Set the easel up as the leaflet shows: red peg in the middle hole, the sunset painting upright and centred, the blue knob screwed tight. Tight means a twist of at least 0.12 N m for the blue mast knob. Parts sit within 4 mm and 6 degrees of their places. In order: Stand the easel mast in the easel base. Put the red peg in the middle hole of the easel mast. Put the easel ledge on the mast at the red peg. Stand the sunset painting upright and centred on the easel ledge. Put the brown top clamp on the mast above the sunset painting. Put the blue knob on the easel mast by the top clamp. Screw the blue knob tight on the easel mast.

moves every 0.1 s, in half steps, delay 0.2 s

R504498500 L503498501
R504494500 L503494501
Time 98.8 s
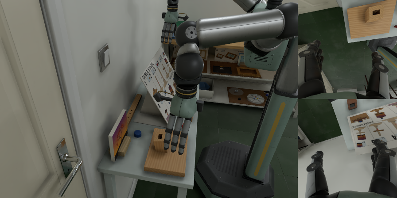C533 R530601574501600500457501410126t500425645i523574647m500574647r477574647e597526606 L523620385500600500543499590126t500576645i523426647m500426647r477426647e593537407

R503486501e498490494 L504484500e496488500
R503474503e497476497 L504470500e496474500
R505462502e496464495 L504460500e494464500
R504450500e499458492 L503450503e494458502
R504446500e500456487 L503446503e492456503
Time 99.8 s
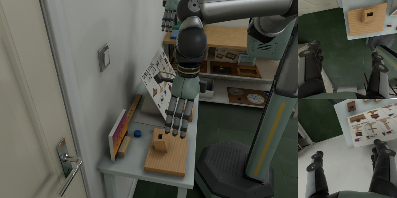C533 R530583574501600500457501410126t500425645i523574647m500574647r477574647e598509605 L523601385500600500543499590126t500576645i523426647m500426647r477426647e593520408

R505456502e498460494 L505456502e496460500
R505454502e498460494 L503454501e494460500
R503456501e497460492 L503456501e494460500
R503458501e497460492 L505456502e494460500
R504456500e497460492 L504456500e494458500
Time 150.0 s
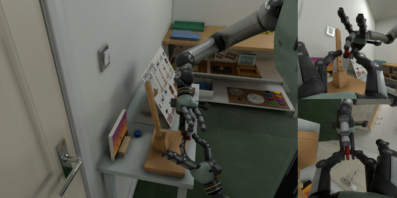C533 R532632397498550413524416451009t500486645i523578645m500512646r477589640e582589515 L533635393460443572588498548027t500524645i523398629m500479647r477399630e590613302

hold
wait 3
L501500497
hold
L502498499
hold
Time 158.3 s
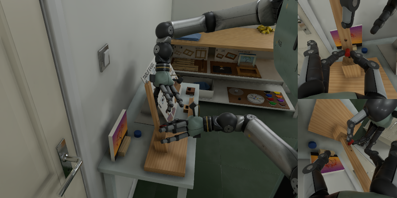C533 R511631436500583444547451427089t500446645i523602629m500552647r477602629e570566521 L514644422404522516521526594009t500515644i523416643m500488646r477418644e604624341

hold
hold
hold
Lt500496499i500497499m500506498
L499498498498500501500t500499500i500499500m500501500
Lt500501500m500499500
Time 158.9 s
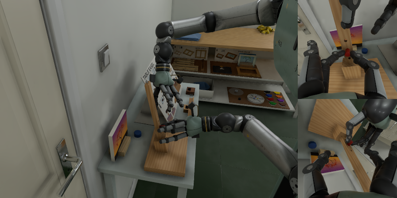C533 R511631436500583444547451427089t500446645i523602629m500552647r477602629e570566521 L514644422404522516521526594009t500515645i523415643m500488646r477418644e604624341

L499498498502500499500i500502501
Lt500501500i500501500m500499500
L501500497t500502500i500501501m500499500r500499499
Lt500506500i500497498m500494500r500495497
Lt500509500i500489493m500492500r500488493
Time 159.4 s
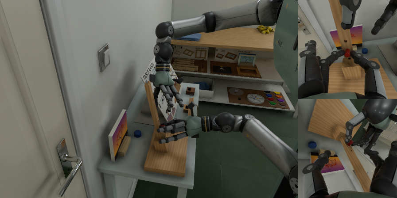C533 R511631436500583444546451427089t500446645i523602629m500552647r477602629e570566521 L513644423404523516521525594013t500516645i523417643m500486647r477418644e604624341

Lt500507500r500487491
Rt500498500i500498502m500502500r500498501 Lt500504500i500490493r500489492
Rt500492501i500490508m500508501r500491507 Li500493494
Rt500486501i500480513m500511501r500481513 Li500494495r500495496
Rt500482500i500476515m500518500r500478514 Li500493494r500494495
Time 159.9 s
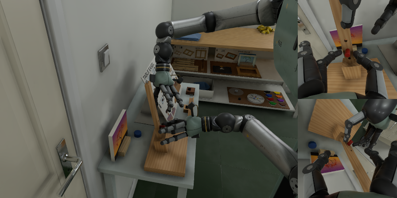C533 R511631436500583444547451427097t500442646i523598633m500557647r477598633e570566521 L513645422404523516522525594028t500524645i523404635m500478647r477407637e604624341

Rt500488500i500480511r500479511
Rt500493500m500509499 Lr500495496
Rt500495499 Lr500496497
Rr500498501 Li500499499r500496497
Rt500499499i500498500r500497501 Lr500496497
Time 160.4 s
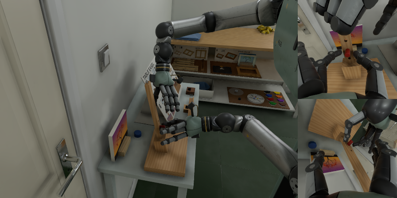C533 R511631436500583444547451427126t500427646i523575646m500573647r477575646e570566521 L513645422404523516522525594028t500524645i523398630m500478647r477403635e604624341

R509498507501500502500t500503500i500495501m500496500r500495501 L508496497r500496496
R518496519503500503500t500503501i500498501m500499501r500497501 L518494496r500496496
R535492543506500504500t500499500i500499500m500501500r500499500 L531486484504506500500t500503500m500497500
R550490567509502507500t500502500i500498500m500498500r500498500 L538476469510512498500t500501500m500499500r500498498
R560492580512500508500t500506499i500494499m500493499r500494499e573472558 L517468449518522498500t500503500m500496500e480484384
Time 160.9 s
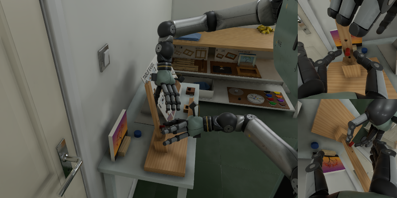C533 R515631441498584446547453425126t500428646i523572647m500572647r477571647e574565525 L517643421404523518523524594029t500524645i523398629m500477647r477402633e606624338

R563492583512498508500t500510499i500491499m500490499r500491499e578466556 L486462433528532494500m500498500e452464341
R561498584514496508500t500510499i500490499m500490499r500490499 L461458429534536489500t500503500m500497500r500498498e439442329
R560504587514490510500t500509500i500489500m500490500r500490500 L456458439538536486500
R560512593516484509500t500507500i500489500m500490500r500489500 L459460460539534484500t500503500m500497500
R559520591517482506500t500506500i500489500m500489500r500489500 L464464477539530479500m500499500
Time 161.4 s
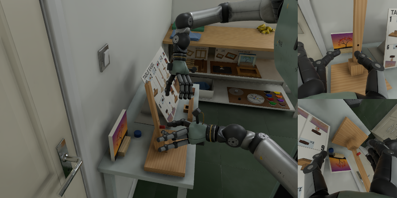C533 R533630467491590457555468423101t500439645i523558646m500558647r477557646e596557539 L512633406417521551551493586037t500528645i523398629m500473647r477404635e595612300

R557528592517478506500t500506500i500488500m500488500r500488500 L464466488540528475500t500503500m500497500
R555534591517472506500t500507499i500488500m500488500r500488500 L466470495539526473500m500499500
R549542586519466506500t500508499i500488500m500488500r500488500 L471472498540524475500t500503500m500497500
R546548585522462507500t500509499i500488500m500488500r500488500 L474472493542526476500t500502500m500499500
R544554584522458507500t500509500i500489500m500489500r500490500 L480470486544526481500t500503500m500497500
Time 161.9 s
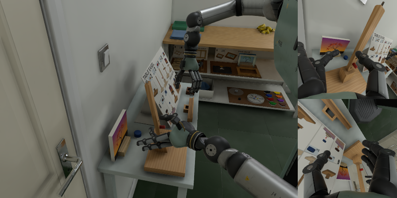C533 R547640492495596471575484436075t500448645i523540646m500541647r477540646e613551544 L503624404436513576563452561043t500531645i523398629m500471647r477405635e580596282

R543562582520454508500t500510500i500495500m500495500r500495500 L488470479546526487500t500506500m500494500
R538558573519456506500t500510500i500496500m500496500r500496500 L497472475542526493500t500509500m500491500e513508501
R534552564517460505500t500510500 L504474471540526498500t500511500m500489500e545536518
R528546554515466505500t500502500r500499500 L509478467539522503500t500512500m500488500e559554534
R522534541512474504500t500507499i500495499m500494499r500495499 L511478462542522504500t500512500m500488500e550554543
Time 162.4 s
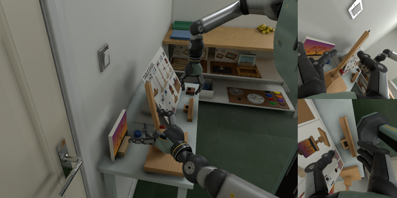C533 R557654511499599484594496466055t500460645i523533647m500533647r477532646e620550545 L501617400455488589567430525058t500539645i523398629m500463647r477405635e582595281

R515522529510482503500t500501500i500499500m500499500r500499500 L511476462540522504500t500513500m500488500e531546544
R507510512t500505500 L508482469529516504500e515532535
Ri500499500m500499500r500499500 L506488481520510503500
R502498499500500500500t500509499i500496500m500496500r500496500
Rt500502500i500501500m500501500r500501500
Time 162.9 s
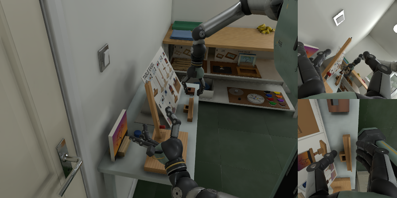C533 R560660518498600490598500480048t500465645i523530646m500531647r477530646e621550545 L504612391470460587570430492088t500553645i523398629m500448647r477405635e590605290

hold
hold
R501504497 L501498497
R500512496t500501500i500498500m500498500r500499500
R500526496t500500501i500500501m500499500r500500501
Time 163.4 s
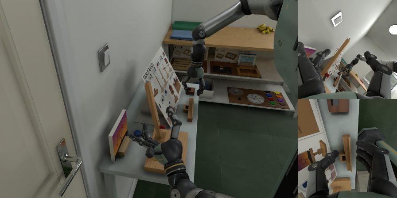C533 R560660518499600490598499480046t500467644i523531646m500531646r477531646e621550545 L504611391471459587571430491089t500554645i523398629m500448647r477405635e590605290

R498536494t500505499i500497500m500497500r500498500
R498540494t500501500i500499500m500499500r500499500
R500538496t500501500
R500532494t500507499i500496499m500496499r500496499
R500524496t500500501i500499500m500499500r500499500
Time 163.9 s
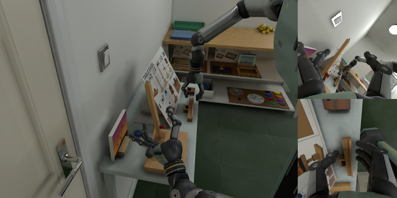C533 R560671517499599490598499480042t500469645i523529647m500529646r477530646e618555544 L504611391471459587571430491089t500554645i523398629m500448647r477405635e590605290

R501518497t500502500i500499500m500499500
R501510497t500499501r500500501
hold
R502500499r500499500
hold
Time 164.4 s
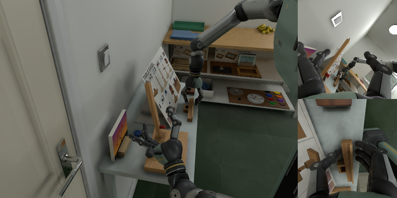C533 R559675516499600490598499480039t500471645i523528646m500528646r477528647e617558543 L504611391471459587571430491089t500554645i523398629m500448647r477405635e590605290

hold
Rt500502500i500499500m500499500r500498500
Rt500506500i500495500m500495500r500495500
Rt500509500i500492500m500492500r500492500
Rt500511500i500489500m500489500r500490500
Rt500506500i500495500m500496500r500495500
Rt500505500i500495500m500496500r500495500
Rt500505498i500499499m500498499r500498499
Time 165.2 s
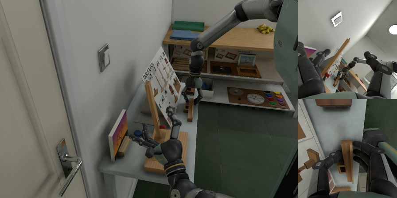C533 R560675516499600490598499480023t500479645i523520647m500520647r477520647e617558543 L504611391471459587571430491089t500554645i523398629m500448647r477405635e590605290

Rt500513495i500495498m500494498r500494498
Rt500519492i500491497m500491497r500491497
hold
Rm500491497r500490497
hold
Rt500516493
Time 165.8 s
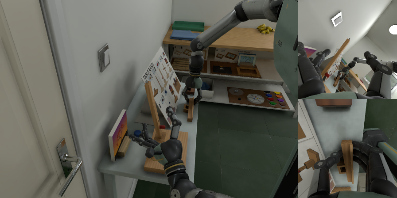C533 R560675516499600490598499480020t500481645i523519646m500519646r477519647e617558543 L504611391471459587571430491089t500554645i523398629m500448647r477405635e590605290

R501496497
R501488497
R501476497498498501500
R497454497496496501500
R492434495490494502500
R479418489474488505500
R466410483460482506500
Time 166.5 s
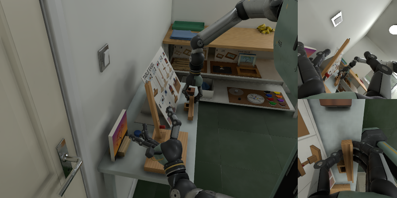C533 R559668516498599488598500482020t500481645i523519646m500519646r477519647e619554544 L504611391471459587571430491089t500554645i523398629m500448647r477405635e590605290

R458406479453480507500
R449404472452482509500
R450410463457490511500e484486502
R450414452462498514500e488488502
R449414444467506514500
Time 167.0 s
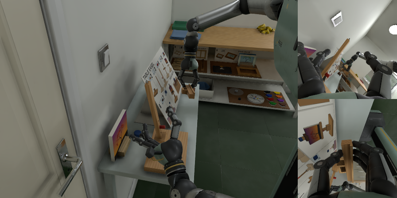C533 R548644510496588453600503496020t500481645i523519646m500519646r477519647e619548545 L504611391471459587571430491089t500554645i523398629m500448647r477405635e590606290

R451424437473514514500
R450428433481518513500
R450426429488518509500
R451428426498514501500
R449428421504510494500
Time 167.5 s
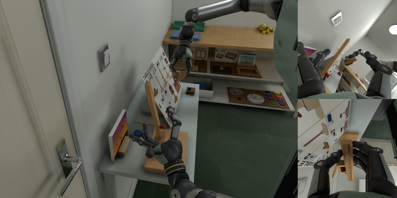C533 R532621492479573435598513483020t500481645i523519646m500519646r477519647e620546545 L504611391471459587571430491089t500554645i523398629m500448647r477405635e590605290

R451430420513506489500
R452428415521502482500
R451428414527498475500e341484456
R452430415530496472500e325450437
R455434419533494473500e338414419
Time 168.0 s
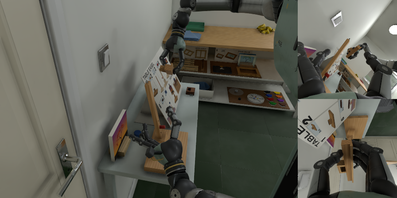C533 R519604473484582445598505479020t500481645i523519646m500519646r477519647e594547540 L504611391471459587571430491089t500554645i523398629m500448647r477405635e590605290

R462438425531494474500e363380406
R465440430529496474500e386360388
R464440430530496476500e399354360
R466450436528496477500e420372346
R474472446523498481500e444412359
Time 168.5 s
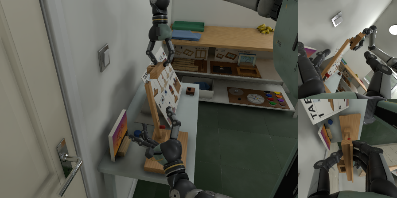C533 R506586451511596473597483483020t500481645i523519646m500519646r477519647e559515513 L504611391471459586571430491089t500554645i523398629m500448647r477405635e590605290

R482494458519498487500e460450385
R495510481e480482439
R504512499e494496483
R508506505
hold
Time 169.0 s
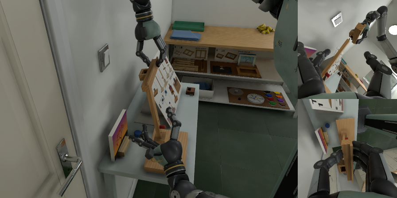C533 R502584441522596486595475481020t500481645i523519646m500519646r477519647e550502490 L503612390471459586571430491089t500554645i523398629m500448647r477405635e590605290

hold
hold
R502500499
hold
R503502503e499494492
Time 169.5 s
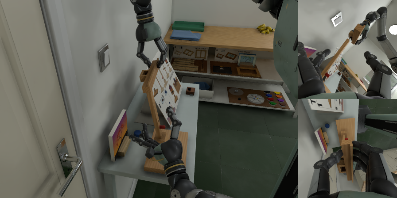C533 R502585442522597486595476481020t500481645i523519646m500519646r477519647e550502491 L504611391471459586571430491089t500554645i523398629m500448647r477405635e590605290

R503504503497500499500e502492495
R505506502e502496499
R505508502496502501500e501498504
R503508503496502501500t500516494i500490497m500490497r500489496e501500504
R505508502e501500502
